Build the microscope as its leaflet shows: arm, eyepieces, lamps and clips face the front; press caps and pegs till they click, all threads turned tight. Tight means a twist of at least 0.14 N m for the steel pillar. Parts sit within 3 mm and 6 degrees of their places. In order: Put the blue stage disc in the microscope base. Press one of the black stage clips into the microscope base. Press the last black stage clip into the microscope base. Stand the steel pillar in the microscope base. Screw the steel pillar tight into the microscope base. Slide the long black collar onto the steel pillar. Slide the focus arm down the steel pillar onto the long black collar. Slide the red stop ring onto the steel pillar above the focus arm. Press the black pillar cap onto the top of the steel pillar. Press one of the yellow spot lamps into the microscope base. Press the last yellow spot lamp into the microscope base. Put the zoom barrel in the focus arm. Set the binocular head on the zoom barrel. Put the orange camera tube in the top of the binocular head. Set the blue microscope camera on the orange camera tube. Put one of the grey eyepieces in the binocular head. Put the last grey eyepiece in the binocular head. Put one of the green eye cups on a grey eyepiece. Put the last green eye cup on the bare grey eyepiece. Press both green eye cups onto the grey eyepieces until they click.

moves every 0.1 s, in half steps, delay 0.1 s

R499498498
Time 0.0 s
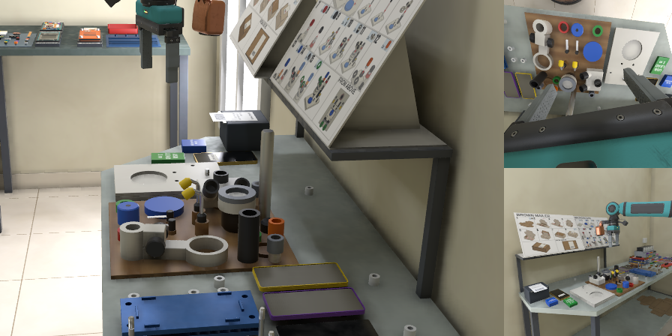C521 R459586596500600500451500587110

R498508501501504497500
R498522504501512494500
R498552511505522490500
R496582517506534484494
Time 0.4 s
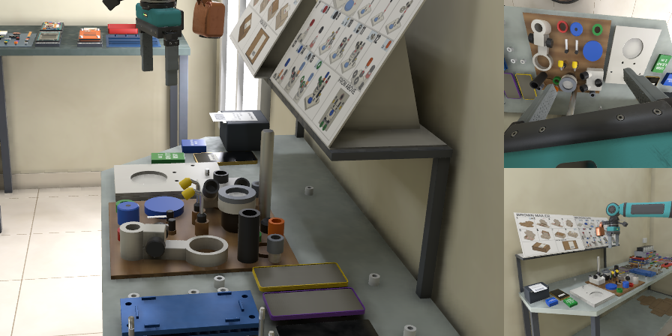C521 R458588597502600501455500589110

R496610519506542480500
R493628519504546473489
R491638515505548471500
R489638509503548467500
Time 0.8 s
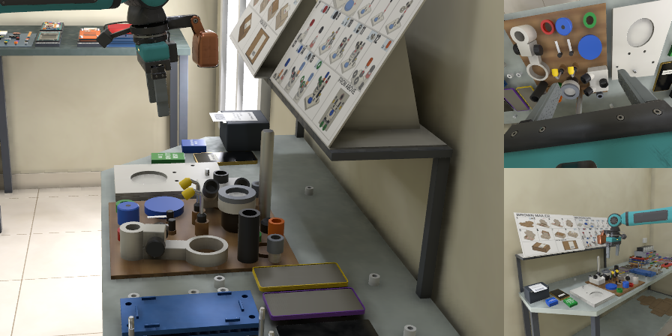C521 R458606600513599501476502597093

R488638508504544469500
R487638509504538473500
R491630508505528478500
R497618507505520485497
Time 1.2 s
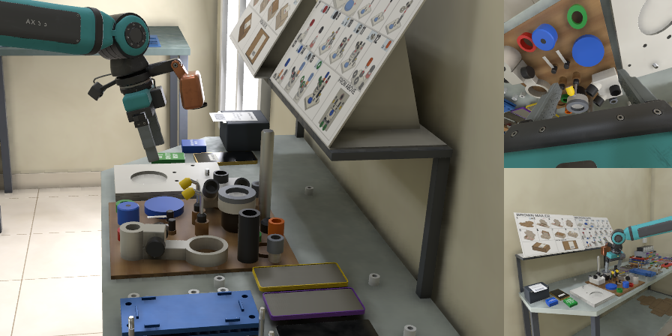C521 R457629602529596498501502600093

R504594502503512491497
R507570500
R508542497
hold
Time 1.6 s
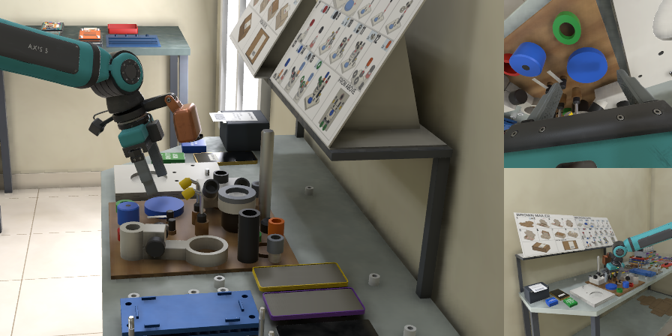C521 R457645602534594497508500600090

hold
R499500498
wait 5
R499496498
hold
hold
hold
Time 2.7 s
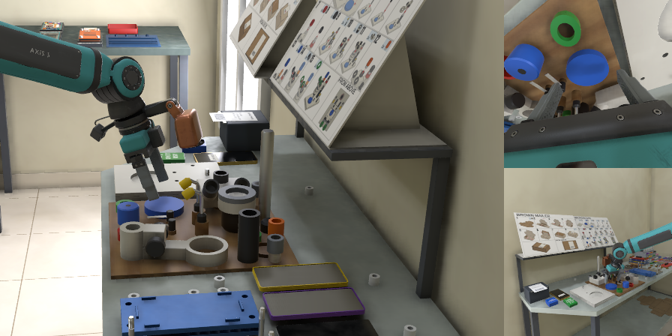C521 R458646602534594497508500600090

R506516498
R513534499
R518546498
R517544496
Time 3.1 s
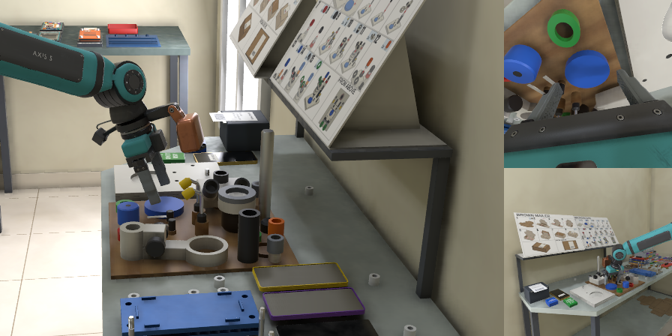C521 R459650602534594497508500600090

R511530495500498500500
hold
hold
R500498500500500500480
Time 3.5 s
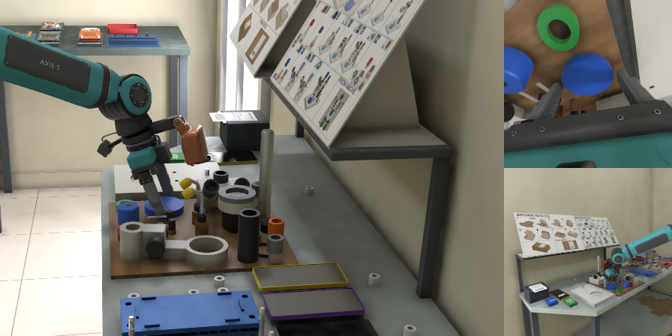C521 R461655602534594497508500600090

hold
hold
hold
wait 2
R497484502
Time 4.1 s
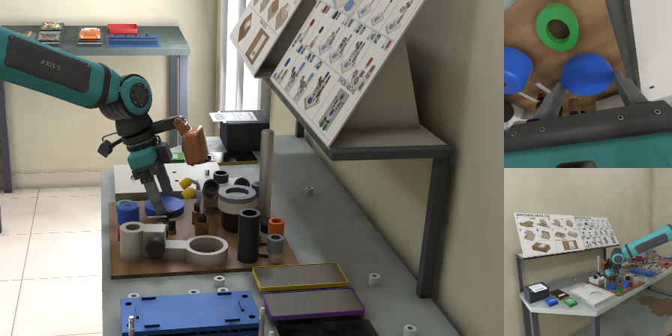C521 R461655602534594497508500600079

R492470510
R482456535499502498500
R471452566499504498500
R463454602499504498500
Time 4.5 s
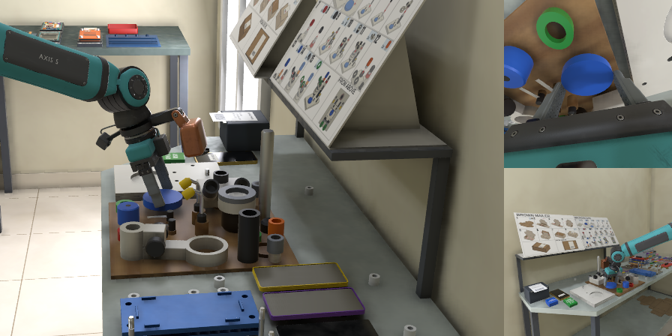C521 R460650605534594497508500600079

R459462624499502498500
R457472637
R457484637501498502500
R463494619
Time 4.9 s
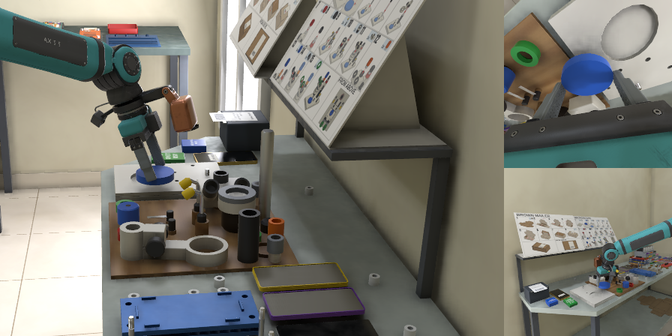C521 R453645625535593495510501600079

R470504593504496502500
R480514558
R489520531
R495520510
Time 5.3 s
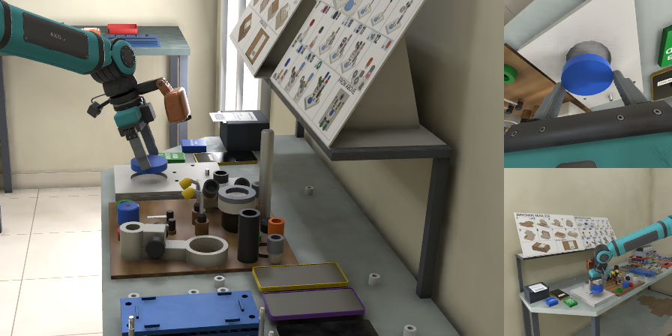C521 R449646640534594497508500600079

R498514501
hold
hold
hold
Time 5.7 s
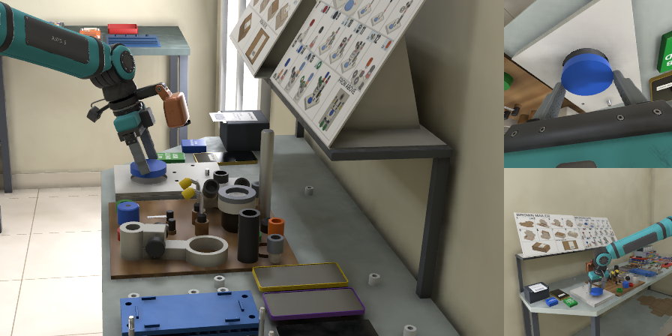C521 R449649640534594498508500600079

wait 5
R501504497
R501512497
R501518497
R500518496
R500518496
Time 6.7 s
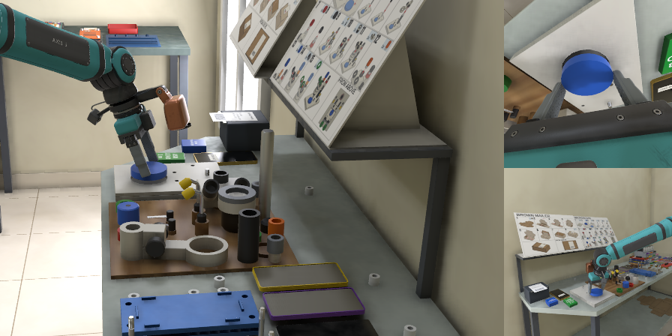C521 R449650640534594498508500600079

R500516496
R499512498
hold
hold
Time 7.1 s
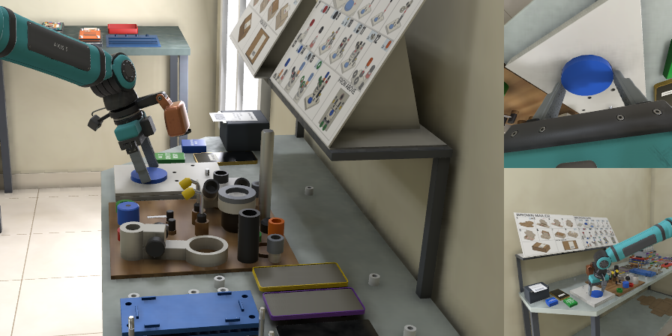C521 R449654640534594498508500600079

R499500498501502502512
hold
hold
R499498498500500500500
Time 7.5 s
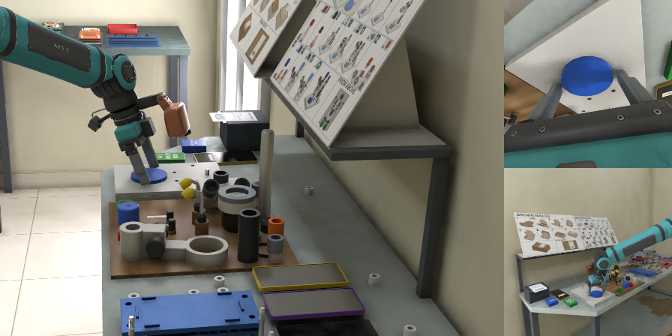C521 R449654640534594498508500600091

R498494497
R494482499
R491470497
R491464482500502504500
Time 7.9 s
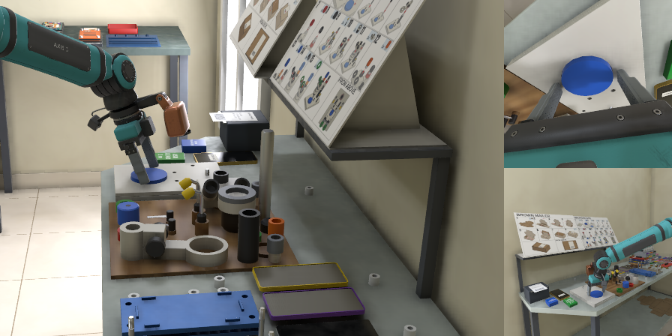C521 R448653640534594497508500600091

R497468462502504511491
R506470425503504519500
R514472393505502526460
R522470364502496525500
